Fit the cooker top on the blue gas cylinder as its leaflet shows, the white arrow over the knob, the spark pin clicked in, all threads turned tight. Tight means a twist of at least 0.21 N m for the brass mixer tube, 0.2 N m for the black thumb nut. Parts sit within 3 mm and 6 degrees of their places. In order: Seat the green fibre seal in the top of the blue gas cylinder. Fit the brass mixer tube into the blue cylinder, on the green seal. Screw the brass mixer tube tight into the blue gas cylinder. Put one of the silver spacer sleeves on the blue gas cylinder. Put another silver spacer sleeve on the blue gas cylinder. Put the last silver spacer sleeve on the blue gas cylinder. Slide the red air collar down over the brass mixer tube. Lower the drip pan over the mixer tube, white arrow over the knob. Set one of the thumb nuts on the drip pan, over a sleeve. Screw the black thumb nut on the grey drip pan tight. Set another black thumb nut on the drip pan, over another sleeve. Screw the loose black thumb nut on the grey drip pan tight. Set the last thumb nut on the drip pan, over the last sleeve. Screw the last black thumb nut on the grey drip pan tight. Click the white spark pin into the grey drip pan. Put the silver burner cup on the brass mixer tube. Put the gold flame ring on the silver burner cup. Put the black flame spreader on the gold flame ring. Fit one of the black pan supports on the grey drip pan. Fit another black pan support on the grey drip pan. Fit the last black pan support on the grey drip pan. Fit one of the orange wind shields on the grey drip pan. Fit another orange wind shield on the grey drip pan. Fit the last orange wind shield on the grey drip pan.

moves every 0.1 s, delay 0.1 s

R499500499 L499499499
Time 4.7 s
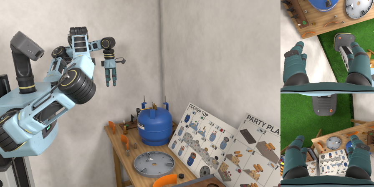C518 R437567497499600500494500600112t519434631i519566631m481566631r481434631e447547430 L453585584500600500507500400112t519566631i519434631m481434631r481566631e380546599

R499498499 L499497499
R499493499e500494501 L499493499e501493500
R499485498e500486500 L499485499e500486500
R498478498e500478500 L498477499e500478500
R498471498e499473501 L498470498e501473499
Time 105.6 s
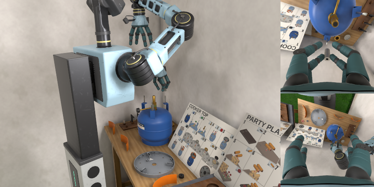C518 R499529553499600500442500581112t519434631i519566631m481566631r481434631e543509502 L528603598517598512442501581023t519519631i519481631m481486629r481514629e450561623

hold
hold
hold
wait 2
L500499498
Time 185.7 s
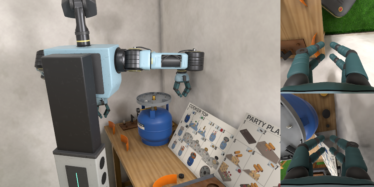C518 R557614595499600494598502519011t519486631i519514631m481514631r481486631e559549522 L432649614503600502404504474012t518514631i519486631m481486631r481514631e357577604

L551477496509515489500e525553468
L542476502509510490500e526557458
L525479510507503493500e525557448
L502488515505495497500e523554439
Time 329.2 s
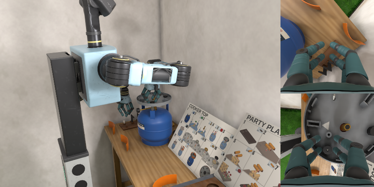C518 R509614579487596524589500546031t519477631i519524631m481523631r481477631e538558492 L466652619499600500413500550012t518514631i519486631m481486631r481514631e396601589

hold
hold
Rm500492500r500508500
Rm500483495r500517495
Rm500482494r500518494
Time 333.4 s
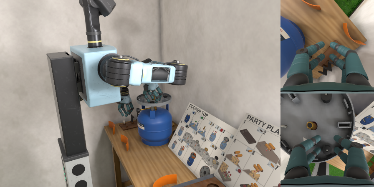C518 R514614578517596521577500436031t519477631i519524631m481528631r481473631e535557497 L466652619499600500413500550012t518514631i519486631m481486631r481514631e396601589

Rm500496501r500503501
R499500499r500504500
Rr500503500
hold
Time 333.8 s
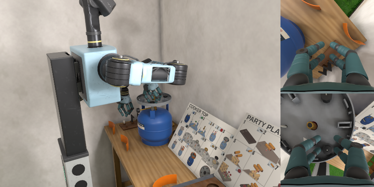C518 R513615578517596521577500436031t519477631i519524631m481525631r481475631e535557497 L466652619499600500413500550012t518514631i519486631m481486631r481514631e396601589

hold
R499491499t500499500 L497489500500493500500t501506500i500495500m500494501r500506501
R500484498 L494478502500484500500t501511500i500489500m500489501r500511501
R501479496 L491464504500473500500r500510500e500501498
R504479493 L489454506500465500500t500506500m500493500e497495509
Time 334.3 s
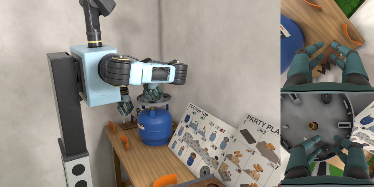C518 R514612578517596521577500436031t519476631i519524631m481524631r481476631e536556497 L465648620500600500409500541025t519521631i519480632m481480631r481520632e396601588

R509478487 L490444509500458500500e496487523
R514478480 L494438513500453500500e499481536
R519478473 L507439518500450501500e511477548
R523479468 L522448524500449501500e523474556
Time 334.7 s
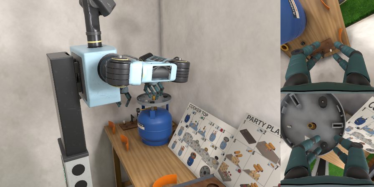C518 R516606575517596521577501436032t519476631i519524631m481524631r481476631e538553493 L463632623500600500400500502034t519525631i519475631m481475631r481525631e395598593

R526480464 L540467527500449501500e533469560
R527482463 L552487528500449500500e538466556
R527482463 L558506526500448500500e542467548
R527482462 L559519524500448499500e545474536
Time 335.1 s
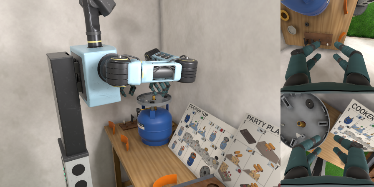C518 R526598563517596522577501436032t519476631i519524631m481524631r481476631e545550479 L475620633499600499419499441034t519525631i519475631m481475631r481525631e407586616

R527482462 L557529522501448499500e549491519
R527483462 L555536519501448499500e552508502
R527483462 L551544514501448499500
R527483462 L547551509501448499500
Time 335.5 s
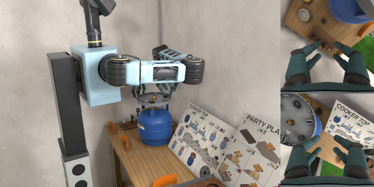C518 R535593552517596522577501436032t519476631i519524631m481524631r481476631e547548465 L494630641499600499467498406034t519525631i519475631m481475631r481525631e424586620

R527482463 L540558503502449499500
R527482463 L532562498502449499500
R526483464 L523564493502451499500
R525484465 L515563489502453499500
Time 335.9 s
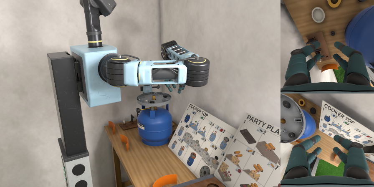C518 R545587540517596522577501436032t519476631i519524631m481524631r481476631e547546452 L507648643499600498525499403034t519525631i519475631m481475631r481525631e438593613

R521487469 L509557487502458499500
R518491474 L504548488502465500500
R513497481 L502537490501473500500
R509501487 L500527492501481499500
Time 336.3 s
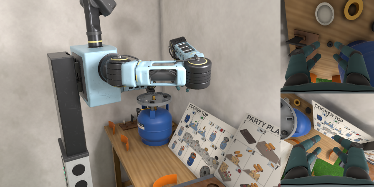C518 R552583531517596522577501436032t519476631i519524631m481524631r481476631e545545443 L510666640499600499566500425034t519525631i519475631m481475631r481525631e443598606

R504503493 L500515495501489499500
L499507497
hold
hold
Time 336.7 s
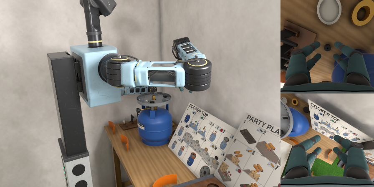C518 R554584528517596522577501436032t519476631i519524631m481524631r481476631e545545441 L510672639500600500575500434034t519525631i519475631m481475631r481525631e444599604

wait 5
R498500500
hold
hold
R499499500
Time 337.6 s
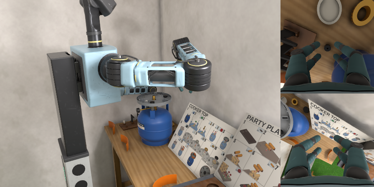C518 R554584529517596521577501436032t519476631i519524631m481524631r481476631e545545442 L510672639500600500575500434034t519525631i519475631m481475631r481525631e444599604

hold
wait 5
L498503500500492500500
L497508500500484500500
L496513501500476500500
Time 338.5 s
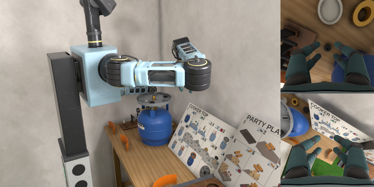C518 R554584529517596521577501436032t519476631i519524631m481524631r481476631e545545442 L510673639500600500580500439034t519525631i519475631m481475631r481525631e444599603

L496516501500472500500
L495518500500471500500
L495519500500474500500
L496518500500483500500
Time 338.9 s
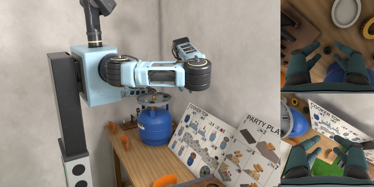C518 R554584529517596521577501436032t519476631i519524631m481524631r481476631e545545442 L509678639500600500593500464034t519525631i519475631m481475631r481525631e446600601

L498515500
L499512499500497500500
L499509499
hold
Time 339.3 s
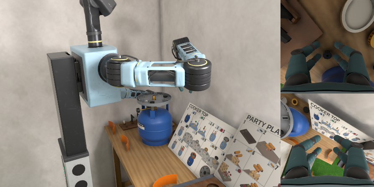C518 R554584529517596521577501436032t519476631i519524631m481524631r481476631e545545442 L508683639500600499597500475034t519525631i519475631m481475631r481525631e449600600

L499502500
hold
hold
hold
Lm500508500r500492500
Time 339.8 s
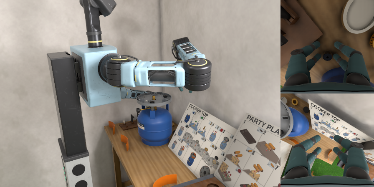C518 R554584529517596521577501436032t519476631i519524631m481524631r481476631e545545442 L508684639500600499597500475034t519525631i519475631m481475631r481525631e450600600

Lm500516496r500484497
Lm500518494r500482494
Lm500518494r500482494
Lm500518493r500482493
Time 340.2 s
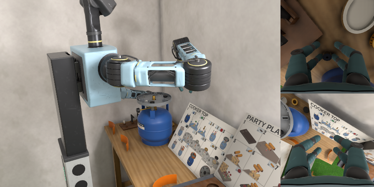C518 R554584529517596521577501436032t519476631i519524631m481524631r481476631e545545442 L508684639500600499597500475034t519525631i519475631m481481631r481519631e450600600

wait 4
L499495499
L499490499501501500500
L499481499500505500500
L500471500500510499500e486501508
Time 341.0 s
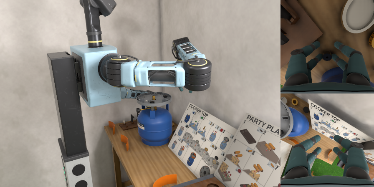C518 R554584529517596521577501436032t519476631i519524631m481524631r481476631e545545442 L508683639500600500597500474034t519525631i519475631m481481631r481519631e448600600

L499458499500516500500
L499446499500521500500
L499435499500526500500
L499426499499530500500
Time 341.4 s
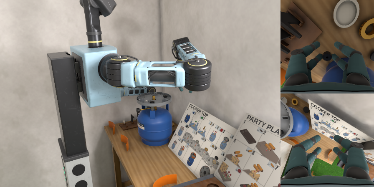C518 R554584529517596521577501436032t519476631i519524631m481524631r481476631e545545442 L508669639500600500590500457034t519525631i519475631m481481631r481519631e441600604

L499422499499532500500
L499420499499533501500e496482524
L499420498500533501500e500479525
L499420496500533501500e502473529
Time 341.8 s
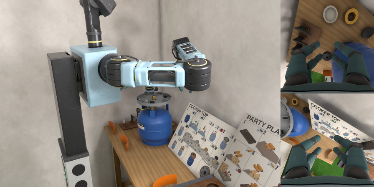C518 R554584529517596521577501436032t519476631i519524631m481524631r481476631e545545442 L508647639501600500573500432034t519525631i519475631m481481631r481519631e438597609

L498421492499533501500e500464534
L497422485499533500500e497455538
L494429473499533501500e494451537
L491439459499533501500e493453532
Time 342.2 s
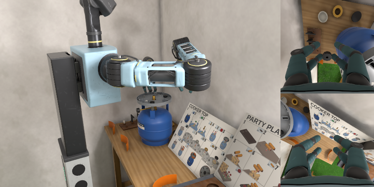C518 R554584529517596521577501436032t519476631i519524631m481524631r481476631e545545442 L508618636501600501539501408034t519525631i519475631m481481631r481519631e436583622

L488458445499532501500e493460524
L487476437498530501500e495469517
L487491439498526501500e498476511
L489499447498522501500e501482508
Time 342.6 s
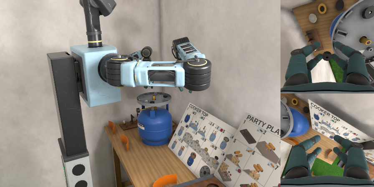C518 R554584529517596521577501436032t519476631i519524631m481524631r481476631e545545442 L506605619500600501503501400034t519525631i519475631m481481631r481519631e433571629

L492504461498517501500e502490504
L495507474498512500500
L497506485
L498504493499503500500
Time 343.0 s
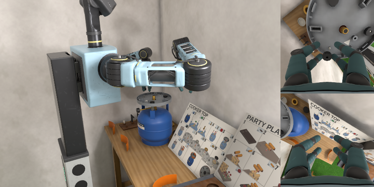C518 R554584529517596521577501436032t519476631i519524631m481524631r481476631e545545442 L504606607500600500484500401034t519525631i519475631m481481631r481519631e433569630

hold
hold
hold
hold
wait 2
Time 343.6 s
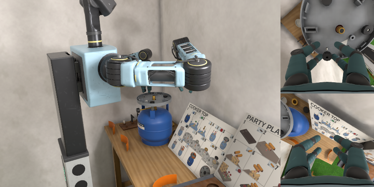C518 R554584529517596521577501436032t519476631i519524631m481524631r481476631e545545442 L504607606500600500483500401034t519525631i519475631m481481631r481519631e433569630

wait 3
L499503499
L499508500500500499500
L498512500
L498513500
L498512500
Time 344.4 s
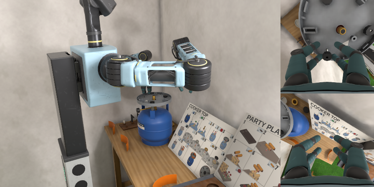C518 R554584529517596521577501436032t519476631i519524631m481524631r481476631e545545442 L504609606500600500483500401034t519525631i519475631m481481631r481519631e432569630

L499510499
L499507499
L499504499
L499502499
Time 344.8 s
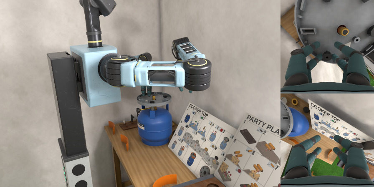C518 R554584529517596521577501436032t519476631i519524631m481524631r481476631e545545442 L503613606500600500483500401034t519525631i519475631m481481631r481519631e431570630

hold
hold
hold
hold
hold
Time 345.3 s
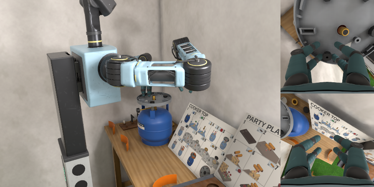C518 R554584529517596521577501436032t519476631i519524631m481524631r481476631e545545442 L503613606500600500483500401034t519525631i519475631m481481631r481519631e431570630

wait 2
L499503499
L499506499
L499507499
hold
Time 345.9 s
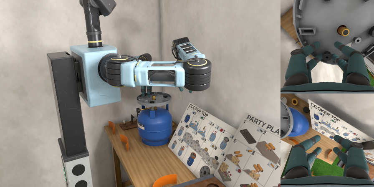C518 R554584529517596521577501436032t519476631i519524631m481524631r481476631e545545442 L503615606500600500483500401034t519525631i519475631m481481631r481519631e431571629

hold
hold
Lm500495500r500505500
Lm500493500r500508500
Lm500491500r500510500
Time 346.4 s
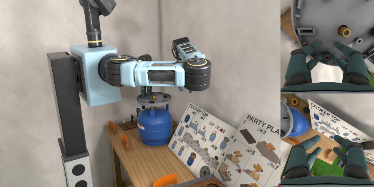C518 R554584529517596521577501436032t519476631i519524631m481524631r481476631e545545442 L503615606500600500483500401034t519525631i519475631m481479631r481520630e431571629

Lm500494500r500506500
L499499499m500501500r500499500
Lm500504500r500496500
hold
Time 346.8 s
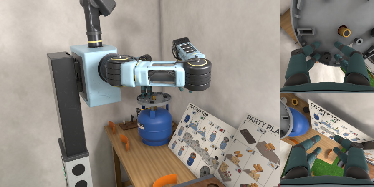C518 R554584529517596521577501436032t519476631i519524631m481524631r481476631e545545442 L503615606500600500483500401034t519525631i519475631m481474631r481526631e431571629

hold
hold
L499496499t500498499i500502499
L499492499t500498500i500502500
L499489499
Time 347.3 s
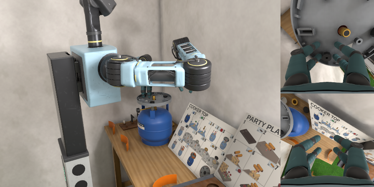C518 R554584529517596521577501436032t519476631i519524631m481524631r481476631e545545442 L503615606500600500483500401032t519524631i519475631m481477631r481523630e431571629

L499488500i500501500
L494490501
L489493501
L486496502
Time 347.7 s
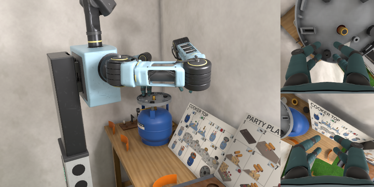C518 R554584529517596521577501436032t519476631i519524631m481524631r481476631e545545442 L503612606501600500483500401030t519523631i519477631m481477631r481523630e431570630

L486498502
hold
L495499500
hold
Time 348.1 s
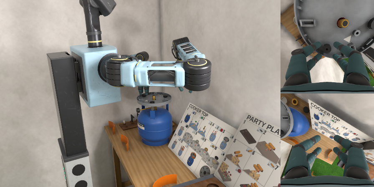C518 R554584529517596521577501436032t519476631i519524631m481524631r481476631e545545442 L499611607501600500483500401030t519523631i519477631m481477631r481523630e427568631

hold
L499499499501500500500
hold
hold
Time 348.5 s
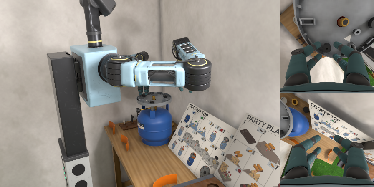C518 R554584529517596521577501436032t519476631i519524631m481524631r481476631e545545442 L499611607500600500483500401030t519523631i519477631m481477631r481523630e427568631

hold
L499500500500485500500t500494500i500505500m500504501r500496501
L499500500500469500500
L499501500500456500500t500494499i500505500m500504500
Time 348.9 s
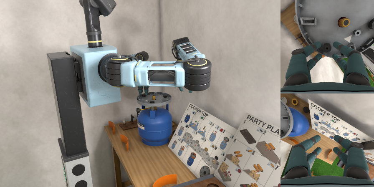C518 R554584529517596521577501436032t519476631i519524631m481524631r481476631e545545442 L499611607500600500490500400025t519520631i519479631m481478631r481521631e427568631

L499502499500452500500t500496500i500505500m500506500r500495500
L499504499500451500500t500496498i500505498m500506498r500495498
L499506499500451500500t500490496i500515494m500516494r500484494
L499507499500451500500t500497499i500505498m500505498r500494498
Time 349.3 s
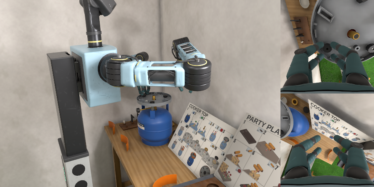C518 R554584529517596521577501436032t519476631i519524631m481524631r481476631e545545442 L499612607500600500543500410014t519514630i519485630m481485631r481516630e427570630

L500506499500454500500t500493498i500512496m500512496r500488496
L499505499500467500500t500505503i500494503m500494503r500506503e501503499
hold
Li500491504
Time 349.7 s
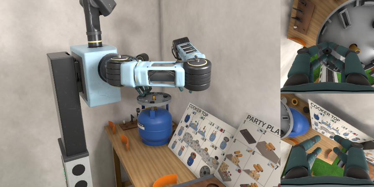C518 R554584529517596521577501436032t519476631i519524631m481524631r481476631e545545442 L499614607500600500580500440006t519512631i519490629m481489630r481511630e427572629

Li500493503
Li500498501
hold
Lt500494499i500506499m500504500r500496500
Lt500494500i500506500
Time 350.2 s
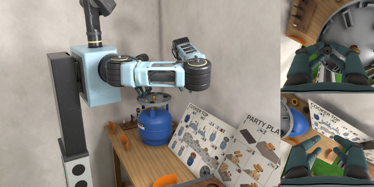C518 R554584529517596521577501436032t519476631i519524631m481524631r481476631e545545442 L499614607500600500581500441014t519514631i519485631m481486631r481515631e427571629

Lm500505500r500495500
Lt500495500i500505500m500505500r500495500
Lt500501500i500506500m500504500r500495500
L499500500i500501499m500505500r500495500
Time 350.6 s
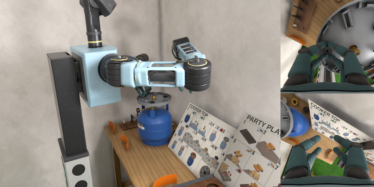C518 R554584529517596521577501436032t519476631i519524631m481524631r481476631e545545442 L499614607500600500581500441002t519509632i519490632m481492631r481509631e427571629

Lt500497499i500503499m500501500r500499500
Lt500485493i500518490m500516491r500484491
Lt500479489i500528483m500526483r500474483
Lt500479488i500530480m500529480r500471480
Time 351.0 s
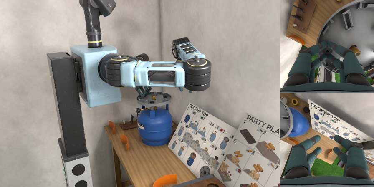C518 R554584529517596521577501436032t519476631i519524631m481524631r481476631e545545442 L499614607500600500581500441000t519505630i519494630m481494630r481506630e426571629

Lt499480488i500531479m500530479r500471479
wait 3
L500499499500512500500
L500499499500535500500t500478486i500534474m500533475r500468475
L500500498500557500500t500476483i500537470m500536470r500465471
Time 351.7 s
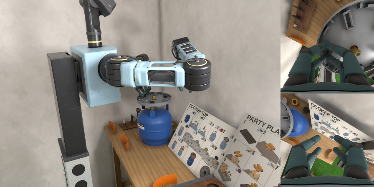C518 R554584529517596521577501436032t519476631i519524631m481524631r481476631e545545442 L499614607500600500577500436000t519504629i519494630m481495630r481505629e426571629

L500500498500570500500t500480488i500532478m500530478r500470479
L499500498500574500500t499479486i500534474m500533475r500468475
L499499499500575500500t499476484i500537470m500536471r500465471
L499499498500576500500t499474481i500540465m500538466r500462466
